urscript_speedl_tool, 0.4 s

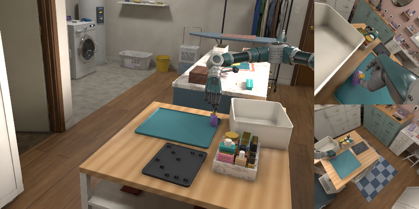R 297 520 1300, 0 100 -4, -11 -4 -99, 18, tips 14 24 125, 15 70 126, 7 43 74, -10 40 66, -22 39 59. Base. Camera 618, 2 37 93, 100 -4 0

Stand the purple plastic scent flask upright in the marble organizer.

speedl(in_tool([-0.001, 0.000, 0.048, 0.00, 0.00, 0.00]), a=5)
rq_move(210)
set_thumb([0.001, 0.006, 0.000])
set_index([0.002, -0.004, 0.000])
set_middle([0.000, 0.000, 0.000])
set_ring([0.000, 0.000, 0.000])
set_little([0.000, 0.000, 0.000])
set_base([0.000, 0.000, 0.000])
